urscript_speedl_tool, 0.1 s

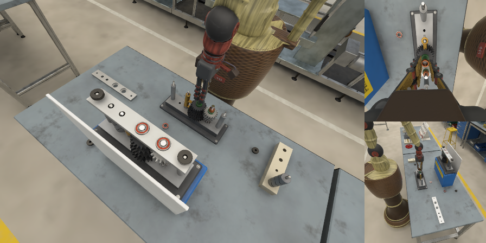R 117 494 421, 0 100 1, 58 -1 81, 20. Base. Camera 675, 7 86 51, 100 -8 0

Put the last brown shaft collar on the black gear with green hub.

speedl(in_tool([-0.001, 0.001, 0.016, 0.00, 0.00, 0.00]), a=5)
rq_move(255)
set_base([0.000, 0.000, 0.00])
